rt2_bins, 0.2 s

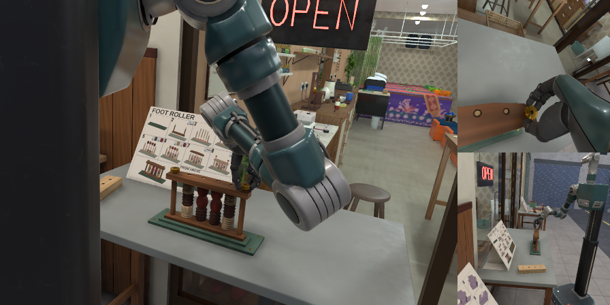R 385 -286 175, 0 2 -100, 45 -89 -2, 21, tips 14 29 124, 24 65 125, 6 64 125, -10 43 56, -22 42 51. Base. Camera -457 -191 504, 96 -5 -28, -3 -100 9

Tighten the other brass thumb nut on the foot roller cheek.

0 128 128 129 128 128 128 192 128 126 128 128 130 128 128 130 128 128 128 128 128 128 128 128 128 128
